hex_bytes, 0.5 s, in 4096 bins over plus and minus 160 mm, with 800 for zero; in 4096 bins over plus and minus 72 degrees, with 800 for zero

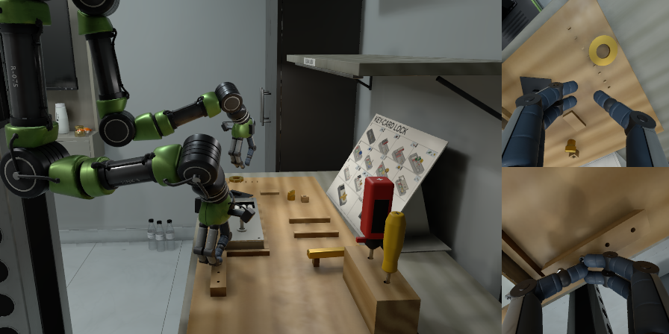R -76 427 793, -4 99 -10, -38 -11 -92, 0, tips 0 -6 128, 12 7 131, -12 5 129. L -26 369 1374, 0 100 1, 61 0 79, 21, tips 0 20 145, 12 -19 146, -12 -19 146. Base. Camera 465, 0 27 96, 100 0 0

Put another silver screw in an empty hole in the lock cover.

8048077C0800800800FFF8008108028007F27FD800800800800800800800800800D49800800800800800800800800800800800800
